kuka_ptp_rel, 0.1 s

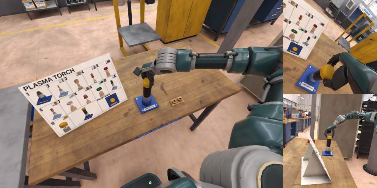R joints 98 71 -110 123 52 -59 65, 504 -237 200, 0 0 -100, 100 -1 0, 44, tips 15 16 124, 24 75 126, 6 74 125, -10 43 56, -22 42 50. Torso joints 769. Base. Head -24 53. Camera 121 -35 663, 55 -24 -80, -40 -92 0

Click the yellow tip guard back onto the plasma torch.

PTP_REL {A1 -0.29, A2 0.08, A3 -0.08, A4 0.06, A5 -0.39, A6 0.17, A7 0.20}
GRIP(29.1)
